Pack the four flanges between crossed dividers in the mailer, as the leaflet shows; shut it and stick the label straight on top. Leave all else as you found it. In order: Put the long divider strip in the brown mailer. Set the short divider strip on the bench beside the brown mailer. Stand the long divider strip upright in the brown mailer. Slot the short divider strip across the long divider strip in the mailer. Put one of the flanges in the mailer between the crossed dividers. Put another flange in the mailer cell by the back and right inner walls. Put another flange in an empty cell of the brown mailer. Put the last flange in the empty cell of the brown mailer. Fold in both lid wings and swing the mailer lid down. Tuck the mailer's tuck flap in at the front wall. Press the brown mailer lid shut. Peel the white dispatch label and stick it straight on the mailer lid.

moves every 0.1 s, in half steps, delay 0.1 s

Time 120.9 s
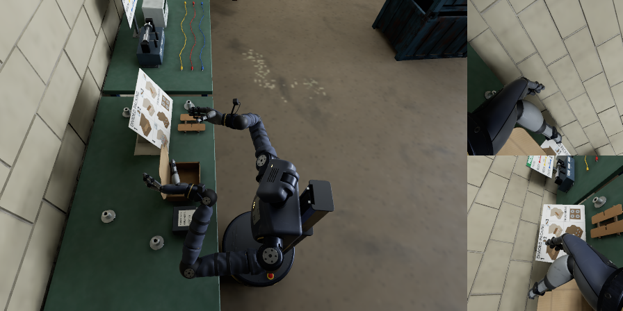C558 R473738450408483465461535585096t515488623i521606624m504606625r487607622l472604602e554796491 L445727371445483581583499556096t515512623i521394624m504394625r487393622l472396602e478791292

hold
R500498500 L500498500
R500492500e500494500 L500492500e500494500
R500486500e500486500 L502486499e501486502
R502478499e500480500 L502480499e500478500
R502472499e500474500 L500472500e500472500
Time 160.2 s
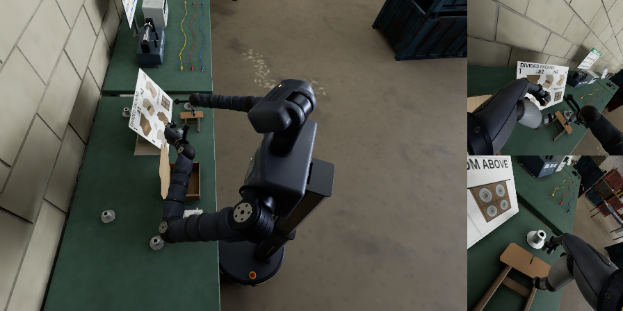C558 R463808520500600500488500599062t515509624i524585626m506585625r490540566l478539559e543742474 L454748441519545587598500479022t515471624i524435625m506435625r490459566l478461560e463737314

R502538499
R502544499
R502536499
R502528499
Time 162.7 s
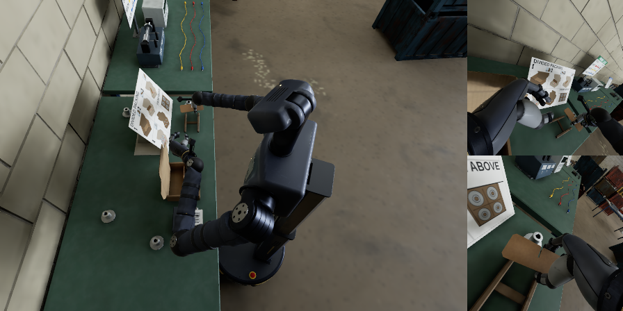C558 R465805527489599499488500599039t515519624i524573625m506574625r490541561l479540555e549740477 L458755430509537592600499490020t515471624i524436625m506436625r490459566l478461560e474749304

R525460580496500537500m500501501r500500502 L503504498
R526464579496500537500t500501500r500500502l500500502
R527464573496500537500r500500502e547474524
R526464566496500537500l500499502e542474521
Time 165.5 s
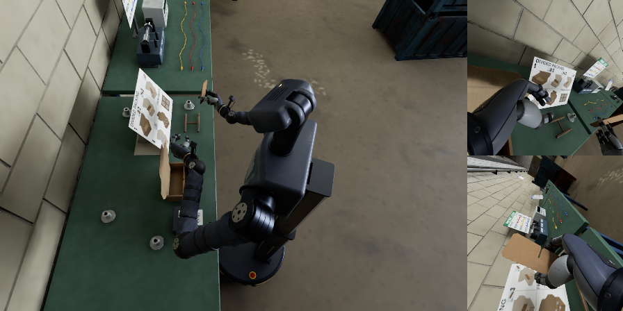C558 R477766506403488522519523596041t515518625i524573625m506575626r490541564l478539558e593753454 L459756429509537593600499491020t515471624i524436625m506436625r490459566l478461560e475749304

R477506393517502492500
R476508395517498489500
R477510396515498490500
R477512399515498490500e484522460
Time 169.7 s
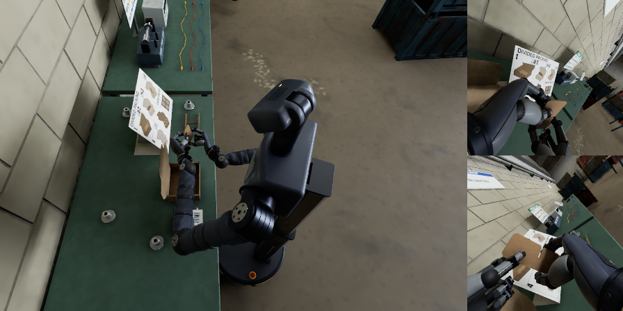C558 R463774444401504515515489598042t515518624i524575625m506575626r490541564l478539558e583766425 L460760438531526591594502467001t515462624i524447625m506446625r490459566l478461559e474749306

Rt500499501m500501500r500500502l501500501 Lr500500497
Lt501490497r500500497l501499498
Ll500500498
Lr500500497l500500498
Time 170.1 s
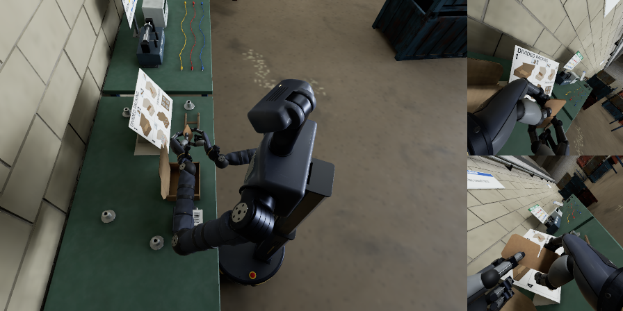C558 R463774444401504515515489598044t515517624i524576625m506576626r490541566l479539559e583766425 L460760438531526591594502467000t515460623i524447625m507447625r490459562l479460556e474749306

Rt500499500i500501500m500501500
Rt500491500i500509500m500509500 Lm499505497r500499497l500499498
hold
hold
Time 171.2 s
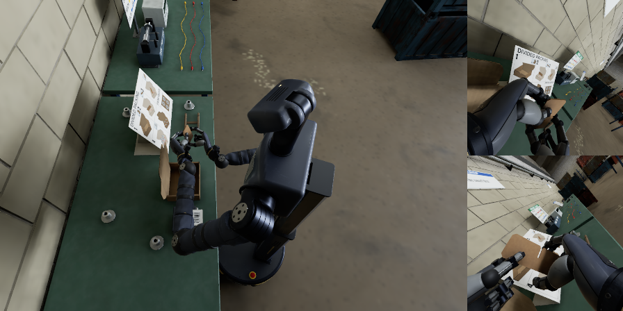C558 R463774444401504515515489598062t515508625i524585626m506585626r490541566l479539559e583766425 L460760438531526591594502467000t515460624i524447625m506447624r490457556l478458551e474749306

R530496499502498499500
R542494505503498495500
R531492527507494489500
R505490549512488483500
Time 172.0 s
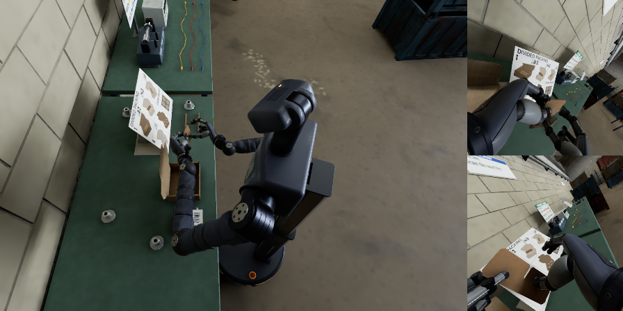C558 R467772457402520505500475597062t515508625i524585626m506585626r490541566l479539559e592760440 L460760437531529591594504467000t515461624i523447625m506447624r490457556l478458551e473748306

R494498573521482476500 L504512476481506528500
R500502571521482476500 L505516473481506528500
R504508570521482476500 L506522472481506528500
R508514572521482476500 L511526471479506529500
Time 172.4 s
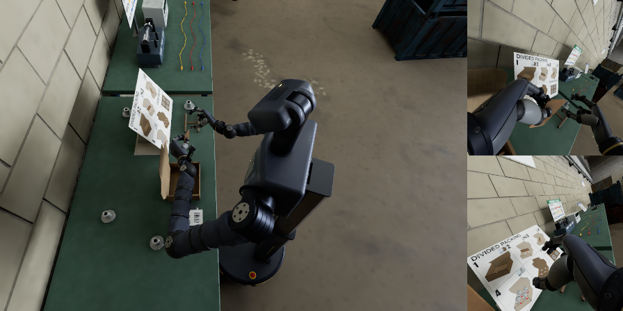C558 R466772472408538496481462591062t515508625i524585626m506585626r490541566l479539559e593751458 L461763432527545585591516463000t515461624i523447625m506447624r490457556l478458551e468743302

R511518573523482477500 L512530470479508529500
R511520573524482479500 L515534470480508526500e482478486
R507520571524482479500 L517538469480510526500
R503522566524484479500 L521540468480510526500
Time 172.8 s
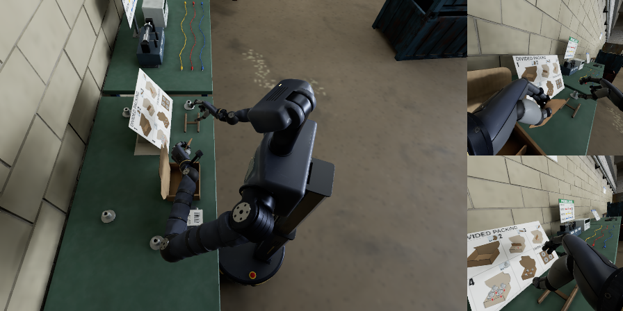C558 R468776488416554492462453580062t515508625i524585626m506585626r490541566l479539559e593739472 L463770426520562576585528455000t515461624i523447625m506447624r490457556l478458551e465739299

R498524565526484477500 L521542468480510526500
R495526565526484477500 L522540470480512526500
R488524565526484477500 L521538471479514524500
R483524562526486477500 L520536474479514524500e482478504
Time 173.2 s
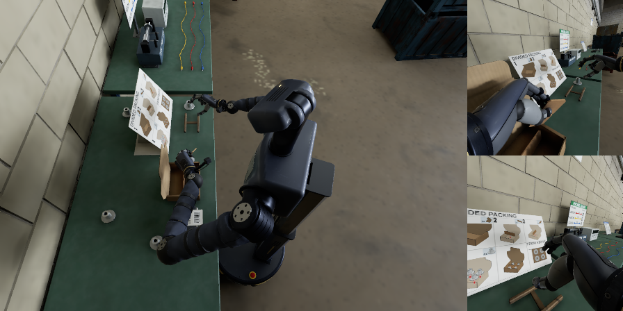C558 R468782504428570494443447562062t515508625i524585626m506585626r490541566l479539559e588733479 L468780418511577563572537442000t515461624i523447625m506447624r490457556l478458551e463736296

R476522560527486479500 L516534478479514524500e482476509
R473522557526486477500 L514526482480516523500
R474526554524488476500e445526492 L512520483480516523500
R471522553527488476500 L510514484479516524500t500489496i499504499m500504499
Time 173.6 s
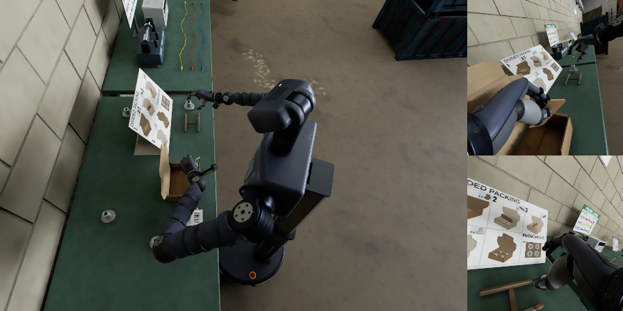C558 R463787515440580500430447547062t515508625i524585626m506585626r490541566l479539559e581738478 L471787413503586551560539430000t515461624i523447625m506447624r490457556l478458551e461732298

R470526549524488476500 L509512485477516523500
R471524551525488473500 L507510487479514522500
R474526548525490473500 L503508488480516523500
R477528546525490473500 L501506489480516523500
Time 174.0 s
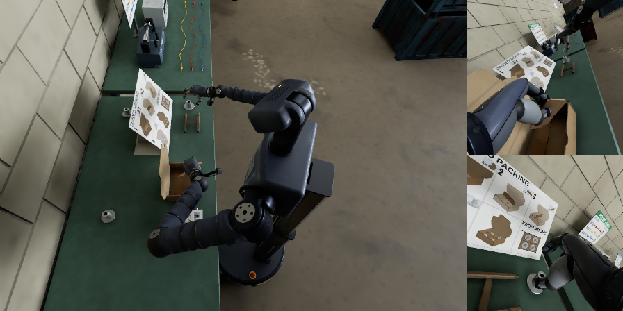C558 R457793528457589513415455529062t515508625i524585626m506585626r490541566l479539559e563739480 L472790409491593536544536417000t515460624i523447625m506447625r490457556l478458551e456725302

R481528540522490473500 L500506490477516523500e479462534
R482526539520492474500 L500506490477516523500e481462538
R488522533517494479500 L498504491480516523500e484464535
R492516522513494485500 L497506490480516523500
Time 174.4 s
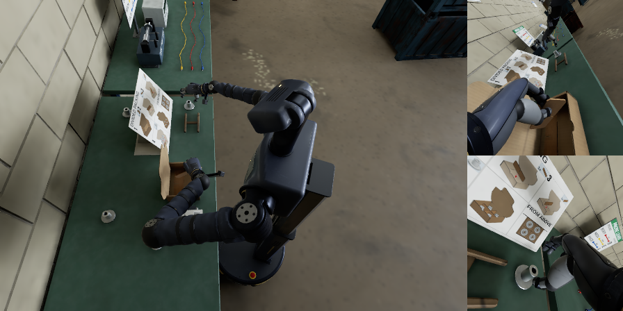C558 R454799537473593525407469517062t515508625i524585626m506585626r490541566l479539559e550737480 L472792406478595522527528408000t515460624i523447625m506447625r490457556l478458551e452718309

R496508511508496491500 L499506488477516523500
L499506488477514523500i499505498m500506497
L497506490480514523500
L495508491480516523500
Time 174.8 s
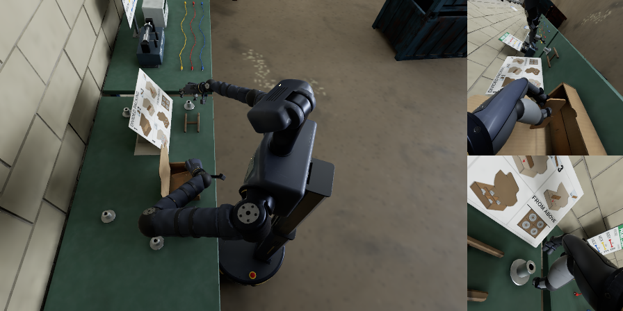C558 R453801539478593528405473513062t515508625i524585626m506585626r490541566l479539559e547736479 L470793404464593511513517402000t515460624i523447625m506447625r490457556l478458551e451713316

L495506491482514519500e499492518
L497504492487508513500e501502504
L499502496494504505500e503506500
hold
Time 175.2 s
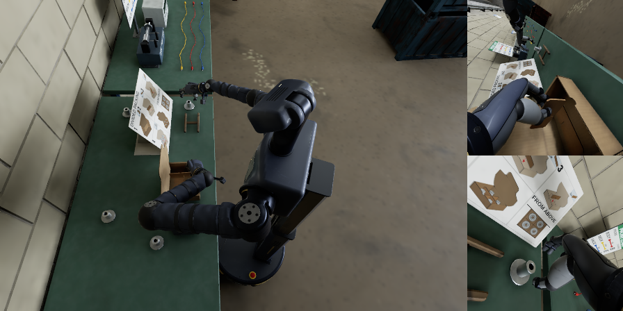C558 R453801539478593528405473513062t515508625i524585626m506585626r490541566l479539559e547736479 L469794402453588504503506400000t515460624i523447625m507447625r490457556l478458551e451712319

hold
hold
L500494510e502506499
L501486524e506518501
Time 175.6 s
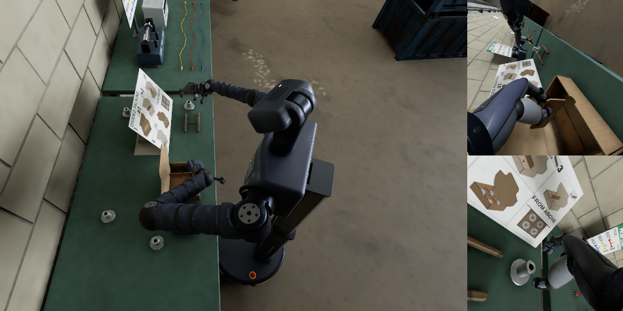C558 R453801539478593528405473513062t515508625i524585626m506585626r490541566l479539559e547736479 L469794402453588504502506400000t515460624i523447625m507447625r490457556l478458551e451712319

L503482549500500503500e512530516
L506484572e516524543
L509490592500500503500
L511496605500500503500
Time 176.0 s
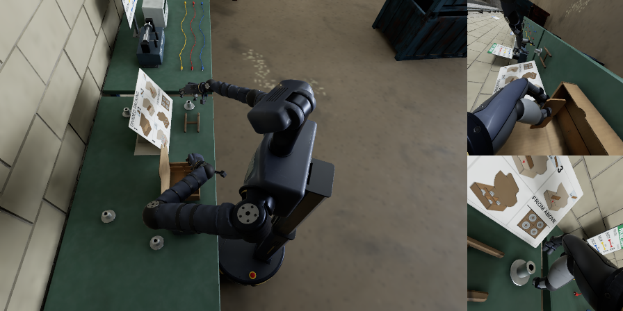C558 R453801539478593529405473513062t515508625i524585626m506585626r490541566l479539559e547736479 L470791414452588504502506400000t515460624i523447625m507447625r490457556l478458551e454717327

L514498609498502504500e538520587
L513500601e547540567
L509516577500502503500e553562542
L505536549e552568520
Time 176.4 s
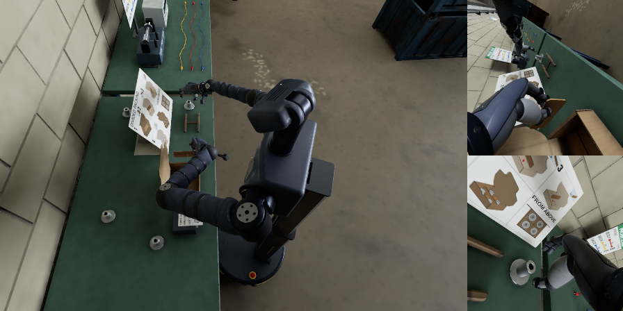C558 R453801540478593528405473513062t515508625i524585626m506585626r490541566l479539559e547736479 L472791436451587503502504400000t515460624i523447625m507447625r490457556l478458551e464725342

L503556523e550572502
L501566507e550574486
L499568498e548566483
L500560497e543552487
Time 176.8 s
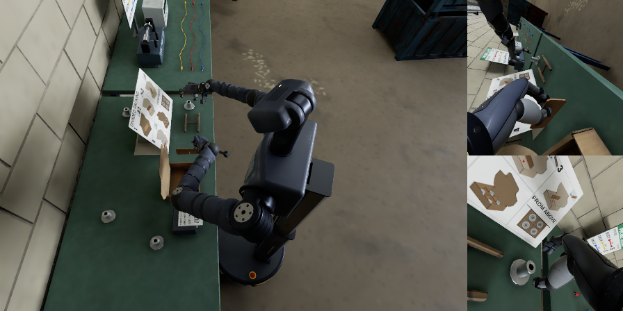C558 R453801539478593528405473513062t515508625i524585626m506585626r490541566l479539559e547736479 L473803441450587503501504400000t515460624i523447625m507447625r490457556l478458551e474739342

L500542497e531536491
L500526497501500502500e521524494
L499514498e516516495
L500508500t502489496i500504499m499506497e513512495
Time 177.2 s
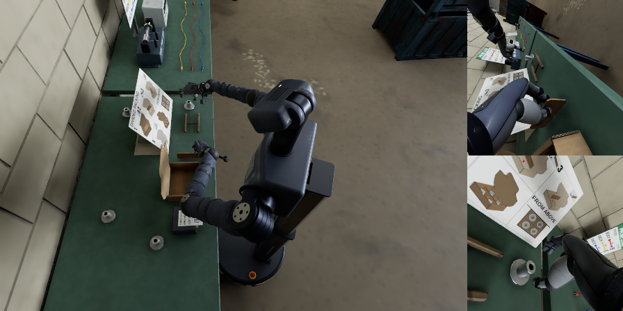C558 R453801539477593528405473513062t515508625i524585626m506585626r490541566l479539559e547736479 L473811441450586503501504400000t515460624i523447625m507447625r490457556l478458551e480745340

L500504500
hold
hold
Lt500495498i499502499m500503498
Lt499500500i499500500m501500500
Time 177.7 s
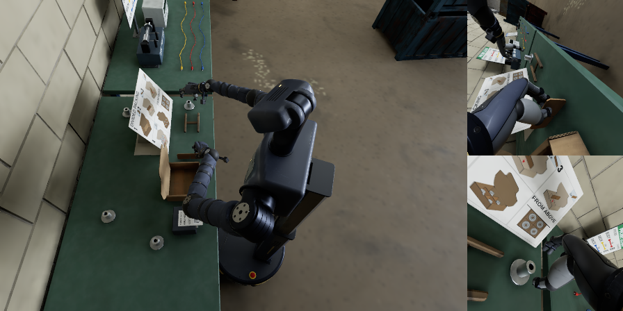C558 R453801539478593528405473513062t515508625i524585626m506585626r490541566l479539559e547736479 L473812441449586503501505400000t515460624i525447625m506447625r490457556l478458551e480746340

Lt500501500i500498500m500498500
Lt500502500i500497500m500497500
Lt500504500i501496500m500496500
Lt500509500i500491500m500491500r500501502l500501501
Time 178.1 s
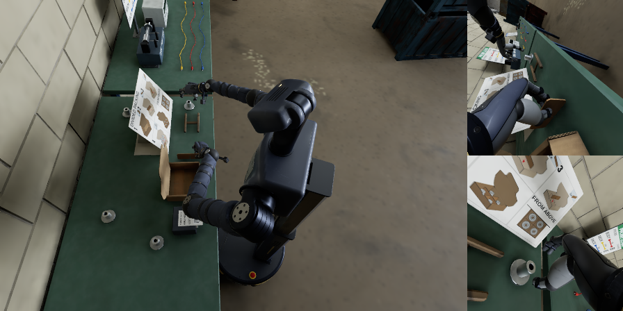C558 R453801539478593528405473513062t515508625i524585626m506585626r490541566l479539559e547736479 L473812441450586503501505400004t515463624i524444625m507444625r490457556l478458551e480746340

Lt500507500r501503503l500501503
Lr500502506
Lr500501504l501502506
Lr500500503l500500503
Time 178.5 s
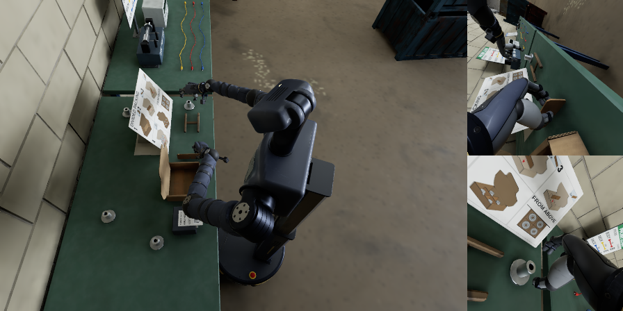C558 R453801539478593528405473513062t515508625i524585626m506585626r490541566l479539559e547736479 L473812441450586503501505400019t515470624i524436625m507436625r490460560l478460554e480746340

L500496500t500501501r500500502l500500503
L500488500r500500502l500500502e501504494
L502468499r500500502l501500502e500508487
L500442497502500499500r500500502e490500485
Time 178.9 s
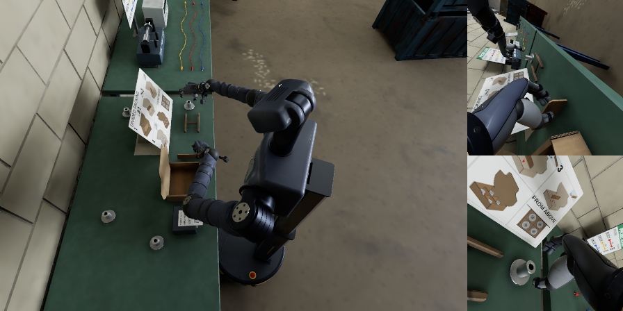C558 R453801539477593528405473513062t515508625i524585626m506585626r490541566l479539559e547736479 L473810441450586503501504400020t515471625i524436625m507436625r490460563l478460558e480746340

R503498490499498498500 L500426490503496495500r500500502l501500501
R504496476497496500500 L498430478507490487500r500500502
R510492451494492499500 L500444467512486480500l500501501
R516488424493488498500 L499454460514482476500
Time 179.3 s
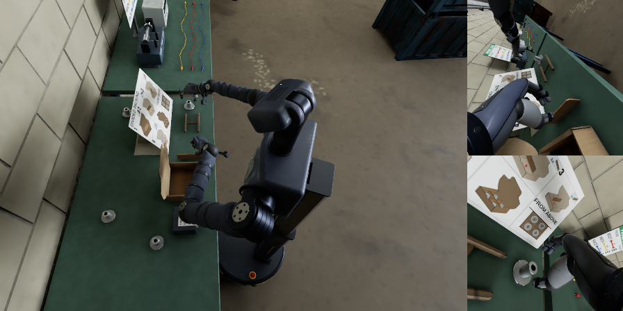C558 R454800534477594526404474511062t515508625i524585626m506585626r490541566l479539559e552736480 L473795437457590506508510401020t515471625i524436625m507436625r490460566l479461559e476746332

R518486407490486497500 L502460458515480473500
R515488399489486496500 L502462458515482473500
R509490399489486496500 L501464456516482475500
R505492397489486496500 L499466457516482475500e497508444
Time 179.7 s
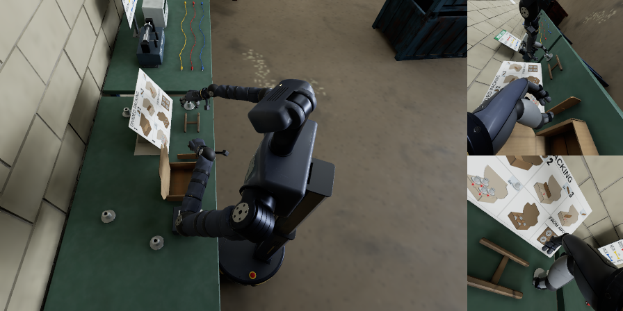C558 R457798513478596517403477503062t515508625i524585626m506585626r490541566l479539559e564735482 L474786428474596512524518405020t515471625i524436625m507436625r490460566l478461560e475749320

R503494396490488497500 L495472455516480472500
R501494398490488497500 L493482452516480472500
R499494399490490497500 L492492448516480472500
R499492399492492496500 L491498446516482472500
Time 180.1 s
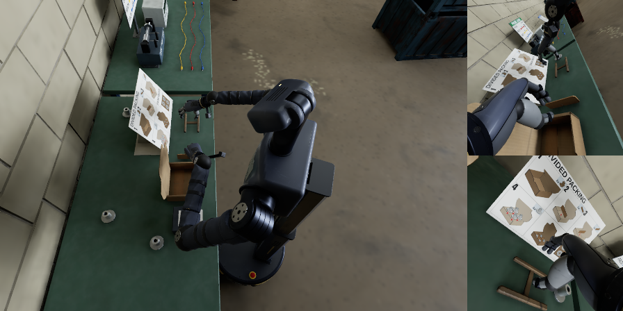C558 R458797494478597510402479496062t515508625i524585626m506585626r490541566l479539559e568737481 L474782420489597520540523411020t515471625i524436625m507436625r490460566l478461560e476750310

R499490399493496495500 L488500446516482472500
R502488402493498495500 L489500447516482475500
R503486401496498495500 L489498447516482475500
R508486397496498495500 L490498449516482472500e519496434
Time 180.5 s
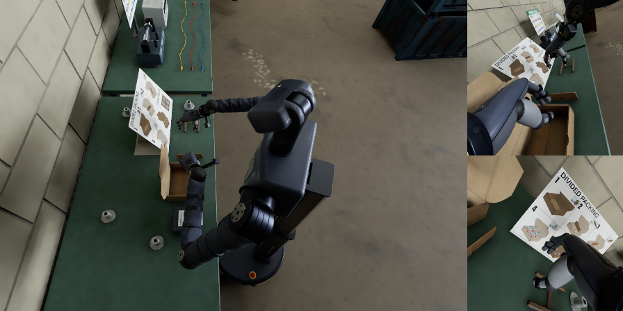C558 R458794470482598505402482494062t515508625i524585626m506585626r490541566l479539559e570743475 L472782407507594533558523422020t515471625i524436625m507436625r490460566l478461560e482753292

R511484395495498494500 L489500447516480472500e519494434
R513486393497500492500 L489500447516480475500e525492435
R510492393497500492500 L491500446516482475500e529492437
R509498391497500492500 L491500446516482472500e529488437
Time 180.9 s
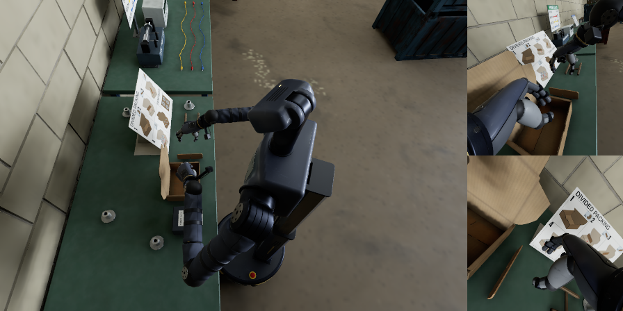C558 R461792447486599502401486495062t515508625i524585626m506585626r490541566l479539559e569751467 L470781397519587546572519433020t515471625i524436625m507436625r490460566l478461560e487751278

R504506392498500491500 L490502445518480471500
R500512393498500491500 L489502447516480472500
R494520395498500491500 L490502449515482473500
R489530402498500491500 L490500449516482475500
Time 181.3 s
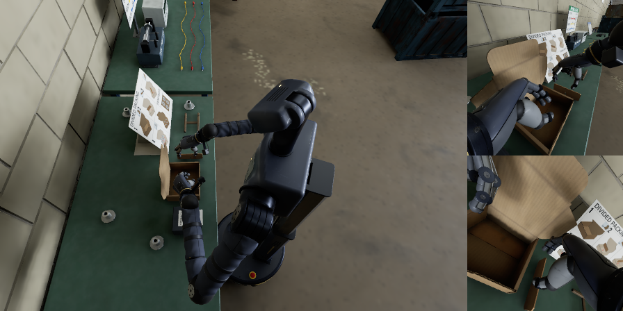C558 R462794427492600501400492495062t515508625i524585626m506585626r490541566l479539559e565758457 L469781387528577558583512445020t515471625i524436625m507436625r490460566l478461560e492749268

R484536406498500491500 L491502446517482474500
R483540407499498493500 L492502448516482472500
R484536418499498493500 L491502446516482472500
R488528443 L494502447516480472500
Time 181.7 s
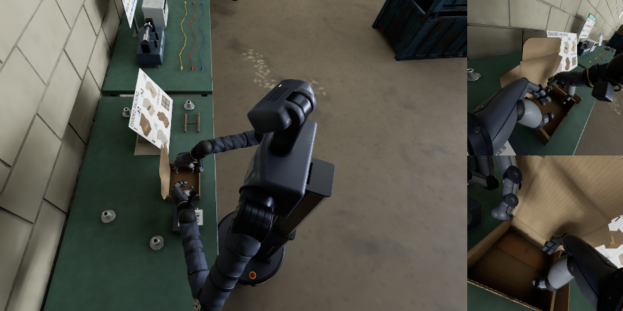C558 R458802405499600500400499494062t515508625i524585626m506585626r490541566l479539559e555765440 L467781375533561572591499459020t515471625i524436625m507436625r490460566l479461560e499742254

R493516468500500497500 L494502447516480472500
R497506487 L493500449517482474500
L493502455516484478500
L494502467509488483500
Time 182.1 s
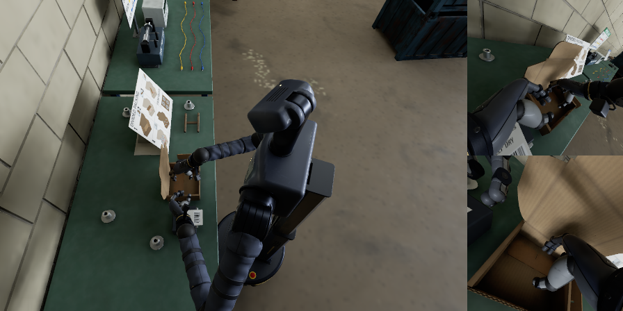C558 R457804400500600500400500495062t515508625i524585626m506585626r490541566l479539559e554766436 L465780365533546582594486470020t515471625i524436625m507436625r490460566l479461560e503736248

L497502480506492488500
L498500491
hold
hold
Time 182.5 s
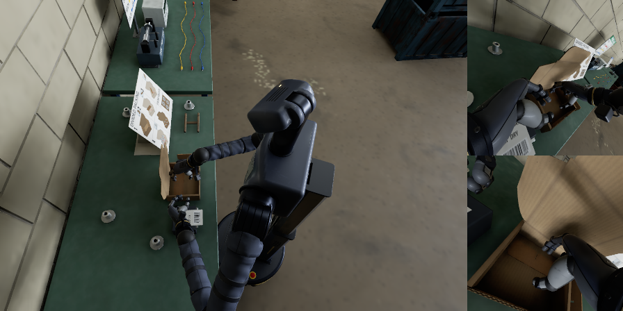C558 R457804400500600500400500494062t515508625i524585626m506585626r490541566l479539559e554766436 L465780361532541585595481474020t515471625i524436625m507436625r490460566l478461560e504732244

hold
hold
R501520502
R500540503
R501552502
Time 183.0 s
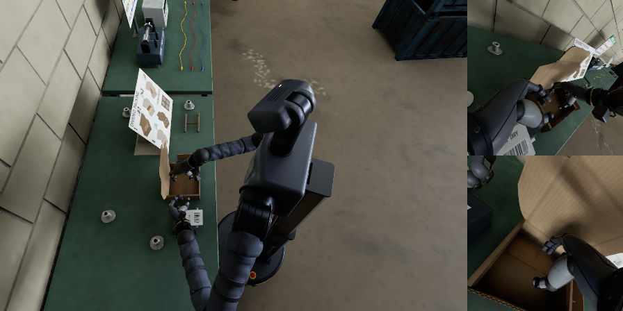C558 R457807401500600500400500494062t515508625i524585626m506585626r490541566l479539559e554766436 L465780361532541585595481474020t515471625i524436625m507436625r490460566l479461560e504732244

R501552502
R501540502
R501524502
R500516500
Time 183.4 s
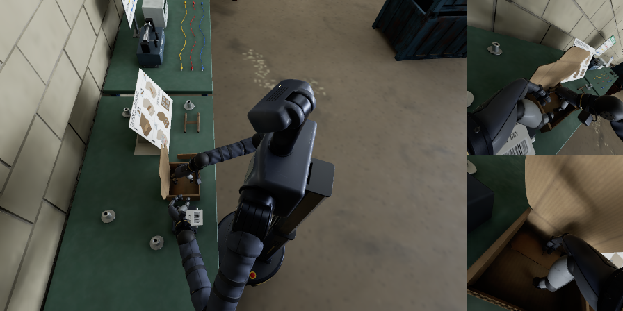C558 R457817401500600500400500494062t515508625i524585626m506585626r490541566l479539559e555767435 L465780361532541585595481474020t515471625i524436625m507436625r490460566l479461560e504732244

R500512500
hold
hold
hold
